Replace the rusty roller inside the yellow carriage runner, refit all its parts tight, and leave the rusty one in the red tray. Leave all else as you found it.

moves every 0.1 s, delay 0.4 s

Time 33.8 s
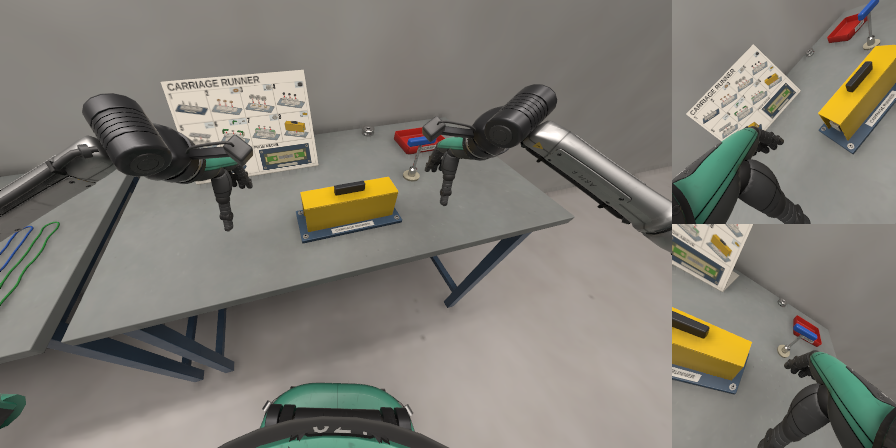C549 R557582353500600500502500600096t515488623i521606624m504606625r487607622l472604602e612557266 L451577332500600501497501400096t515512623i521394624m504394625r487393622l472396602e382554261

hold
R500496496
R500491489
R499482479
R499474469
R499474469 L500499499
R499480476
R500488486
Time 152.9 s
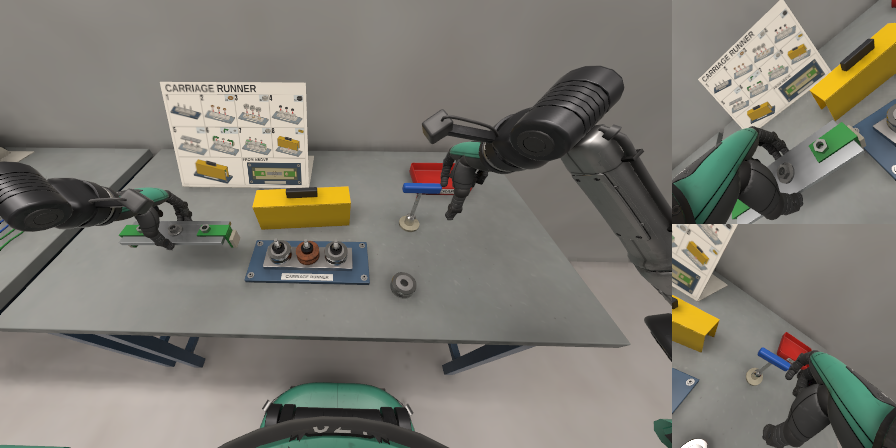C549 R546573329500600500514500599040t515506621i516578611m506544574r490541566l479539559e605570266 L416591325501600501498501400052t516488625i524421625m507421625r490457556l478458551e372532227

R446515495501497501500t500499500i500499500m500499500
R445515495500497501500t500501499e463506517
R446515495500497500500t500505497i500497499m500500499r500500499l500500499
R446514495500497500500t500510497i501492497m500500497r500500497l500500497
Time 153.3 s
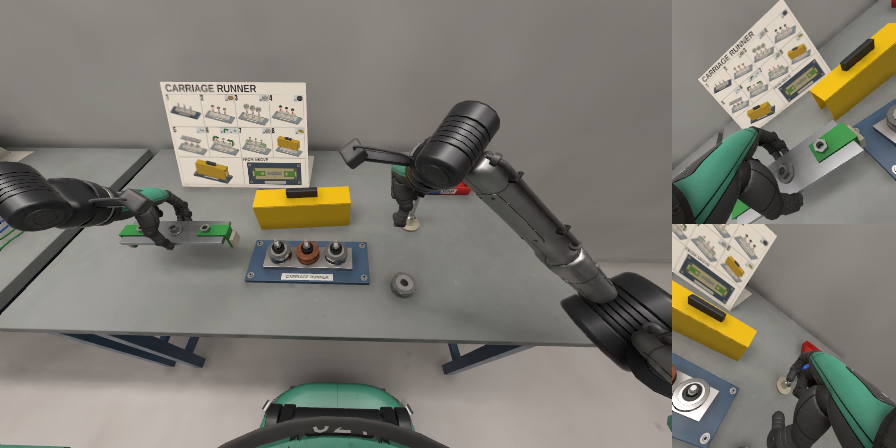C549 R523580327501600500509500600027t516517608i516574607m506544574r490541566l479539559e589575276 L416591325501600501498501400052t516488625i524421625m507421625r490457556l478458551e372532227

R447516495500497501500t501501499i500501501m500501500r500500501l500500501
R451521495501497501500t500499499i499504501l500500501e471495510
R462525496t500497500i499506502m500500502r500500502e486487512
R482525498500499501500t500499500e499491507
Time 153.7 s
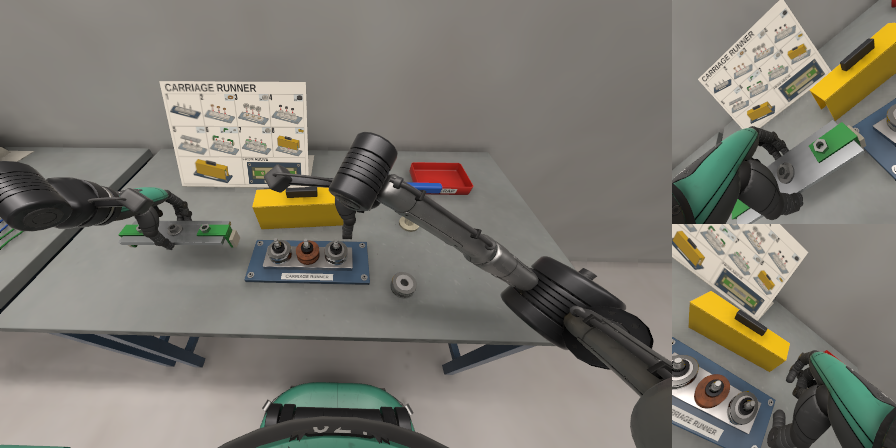C549 R502585325501600500506500600023t516519607i517572607m506543573r490541565l479539559e577577281 L416591325501600501498501400052t516488625i524421625m507421625r490457556l478458551e372532227

R497521499e505500500
R502511500
hold
hold
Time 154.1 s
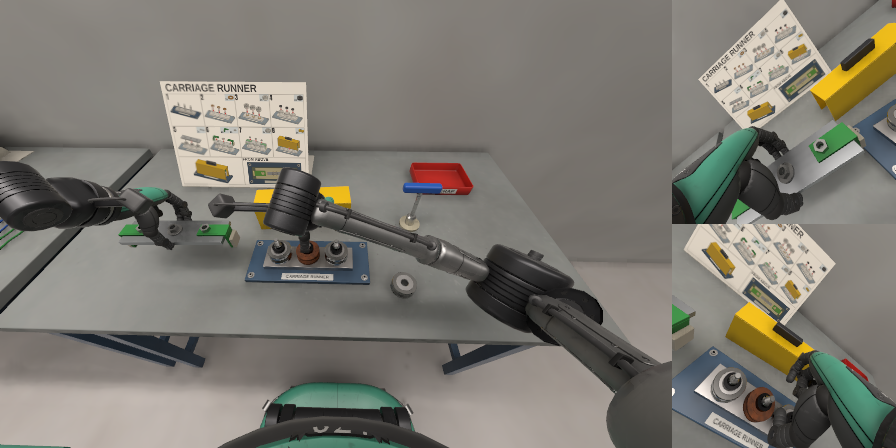C549 R483596324501600501502499600024t516520606i516574608m506544574r490541566l479539559e564574286 L416591325501600501498501400052t516488625i524421625m507421625r490457556l478458551e372532227

hold
hold
R501500500
R502505499501500500500
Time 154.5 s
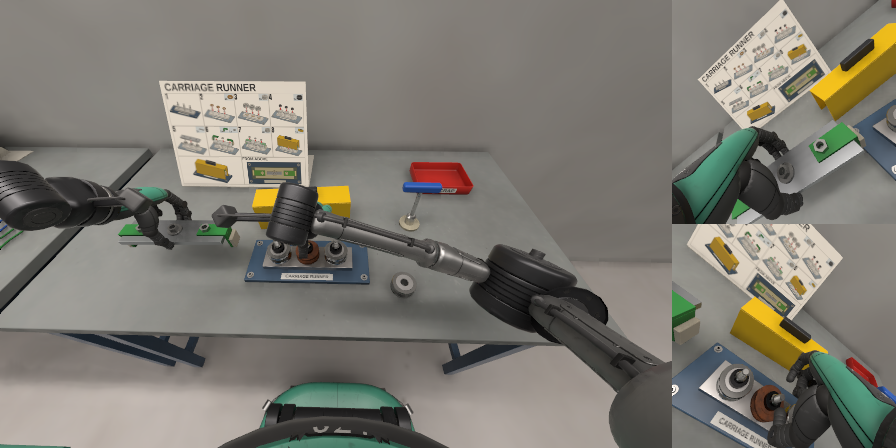C550 R483599324500600501502499600024t516520607i516574608m506543574r490541566l479539559e565575286 L416591325501600501498501400052t516488625i524421625m507421625r490457556l478458551e372532227

R502511499
R501514499 Lt501470493
R500515499
R500514499
R500512499
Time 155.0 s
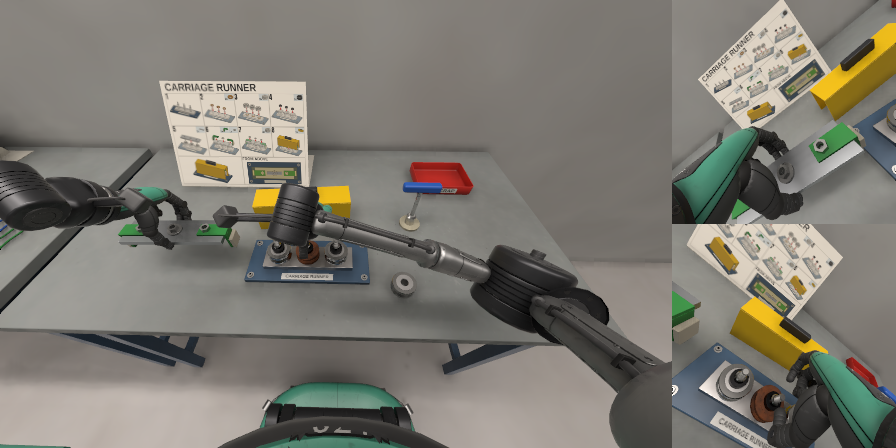C550 R484600324500600501502499600024t516520607i516574608m506543574r490541566l479539559e566575285 L416591325501600501498501400052t516488625i524421625m507421625r490457556l478458551e372532227

R500507499
hold
R501500500
Rt500503500i500497500
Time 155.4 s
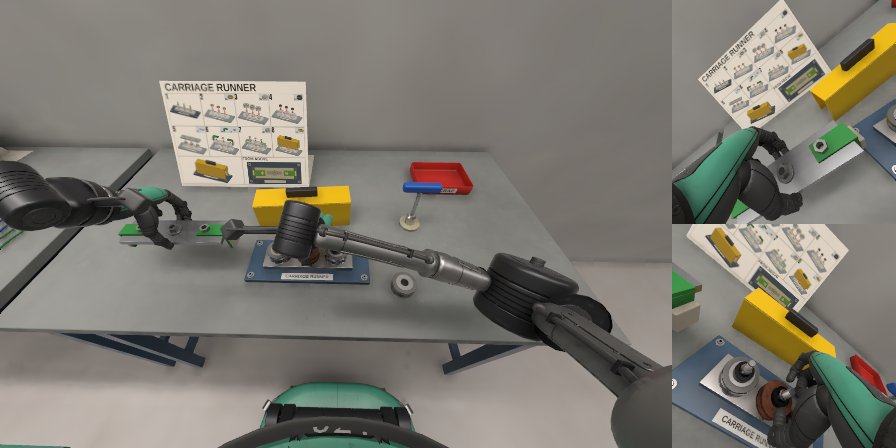C550 R484607324500600501502499600024t516520607i516574608m506543574r490541566l479539559e566578283 L416591325501600501498501400052t515488624i524421625m507421625r490457556l478458551e372532227

Rt501505500i501495500
hold
Ri501495500
Rt500502500i500495500
Ri500495500
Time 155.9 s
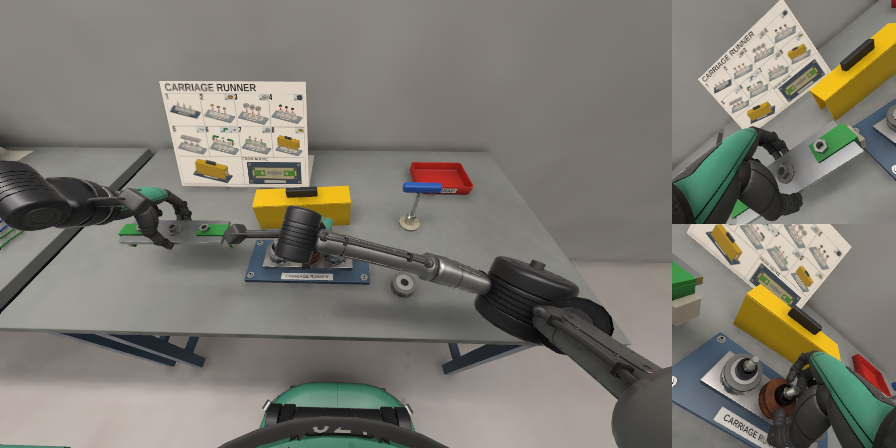C549 R484608324500600501502499600022t516521606i517573608m506543574r490541566l479539559e567578283 L416591325501600501498501400052t515488624i524421625m507421625r490457556l478458551e372532227

Rt499497500i500495500
Ri501495501
Rt500497500
Ri500498500
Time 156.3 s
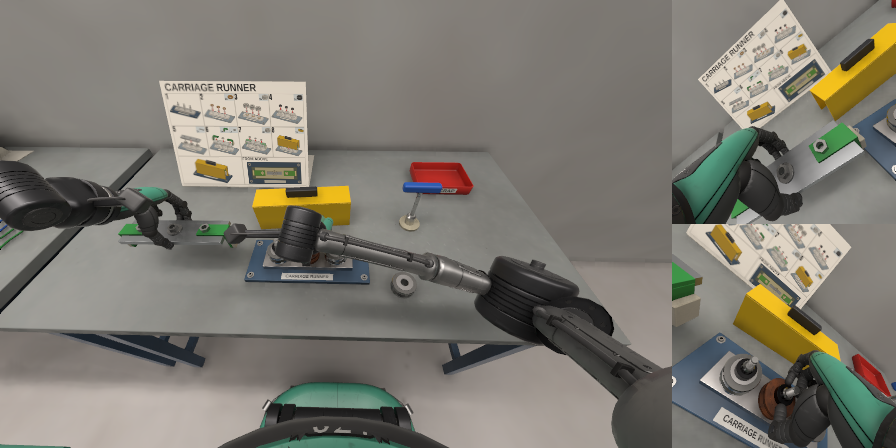C550 R484608324500600501502499600015t517525607i517567607m506543574r490541566l479539559e567578283 L416591325501600501498501400052t515488624i524421625m507421625r490457556l478458551e372532227

Rt501503500i500499499r500500499
Rt500505499i500497498m500500497r500500497l500500497
Rl501500497
Rt500504499i500496499m500500497r500500497
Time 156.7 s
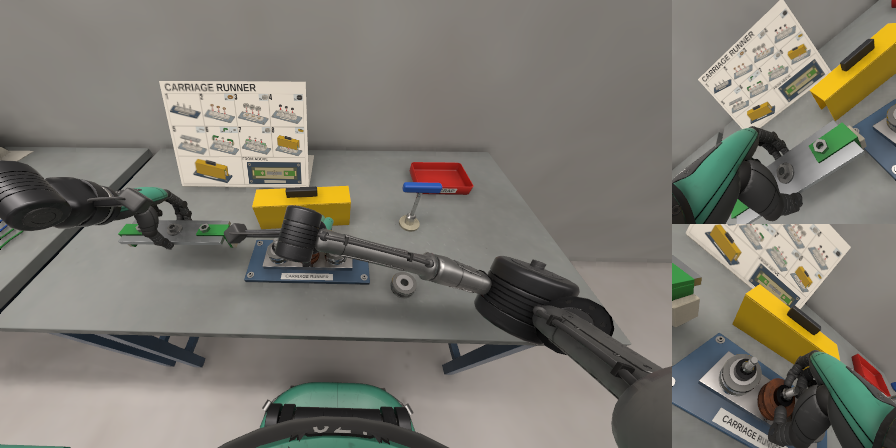C550 R484607324500600502502498600016t517522606i518563608m506543574r490541566l479539559e567578283 L416591325501600501498501400052t515488624i524421625m507421625r490457556l478458551e372532227

Rm500500497r500500497l501501498
R500497500m500500497l500500498
R500493500i501495499m500500497r500500497l500500498
R500486500t500501499i501496498m500500497r499500497l500500498
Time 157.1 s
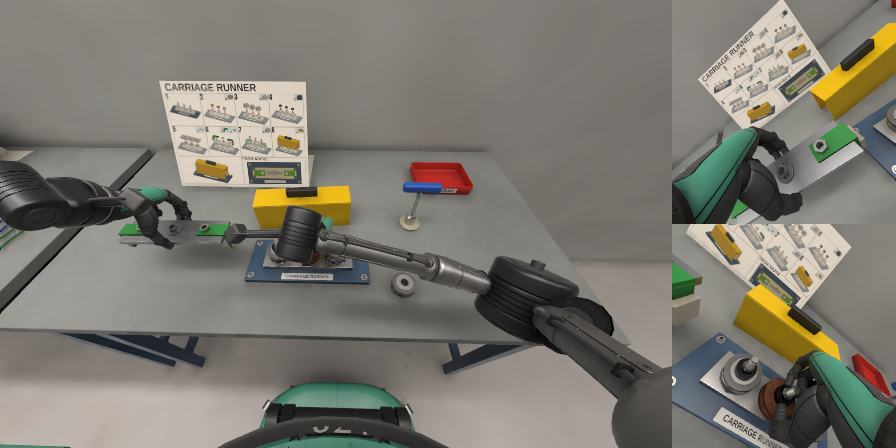C549 R484608324500600501502499600013t517526606i518564607m506543571r490540563l479539557e567578283 L416591325501600501498501400052t515488624i524421625m507421625r490457556l478458551e372532227

R500481500t500500499r499501498
R501478499l500501499
R506480499r500501500l500501500
R522487499t500501499e520494500
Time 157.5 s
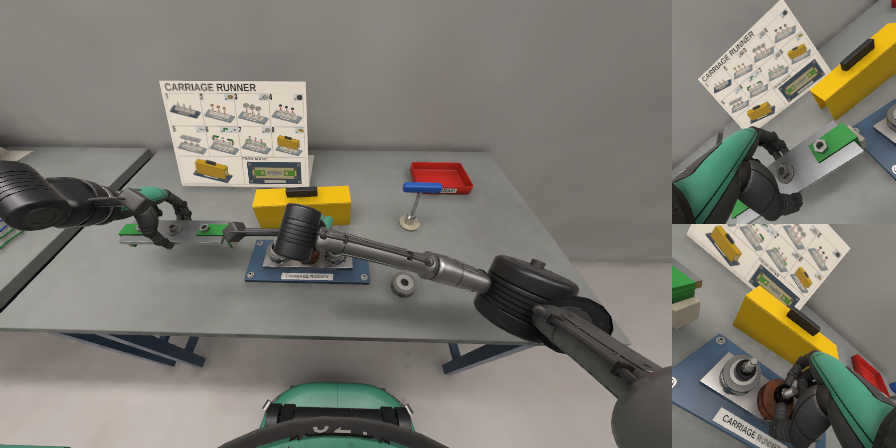C550 R484605324500600501502499600012t517526607i518564608m506544568r490540560l479539554e566577284 L416591325501600501498501400052t515488624i524421625m507421625r490457556l478458551e372532227

R538494499i500497499m500500501r500500501l500500501e536495494
R539498499
R529500498
R515500498
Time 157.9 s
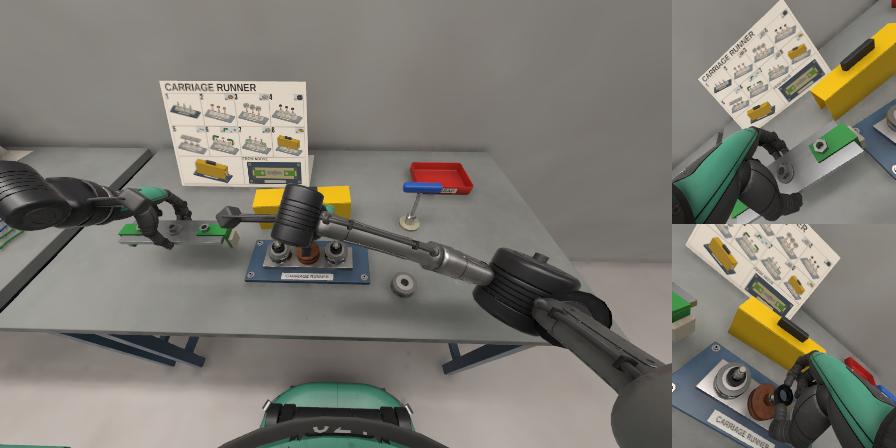C550 R488598323500600501502499600013t517525606i518563607m506544566r490541559l478541554e569575285 L417591325501600501498501400052t515488624i524421625m507421625r490457556l478458551e372532227

hold
hold
hold
hold
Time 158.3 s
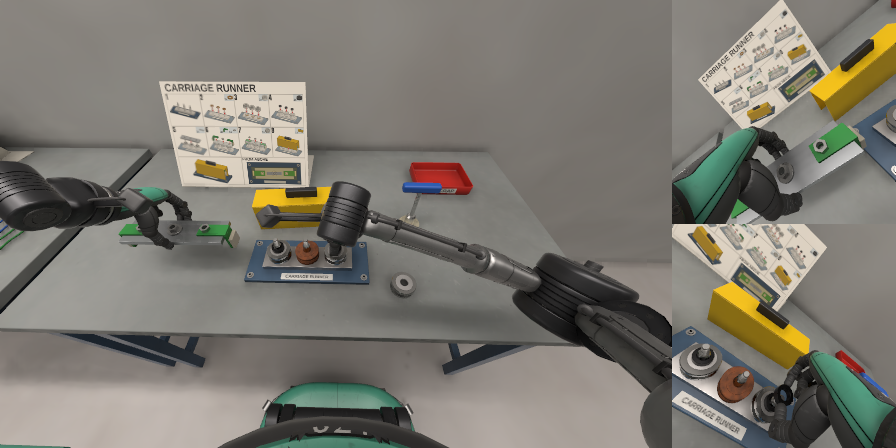C549 R500597323500600501502499600013t517525606i518564608m506544567r490541560l478540554e580574281 L416591325501600501498501400052t515488624i524421625m507421625r490457556l478458551e372532227

R502501500502500499500
R502503501503500499500
R502507501
R501511500501500500500
